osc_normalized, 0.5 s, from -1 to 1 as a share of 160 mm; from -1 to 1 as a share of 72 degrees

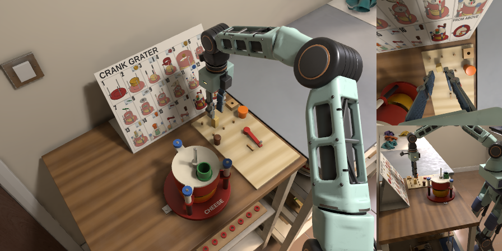R 598 -203 102, -1 0 -100, 12 -99 0, 32. Base. Camera 48 268 889, 54 -35 -77, -59 -81 -5

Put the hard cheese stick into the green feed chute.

[0.009, -0.006, -0.055, 0.001, 0.000, 0.002, 0.54, 0.000, 0.000, 0.000]
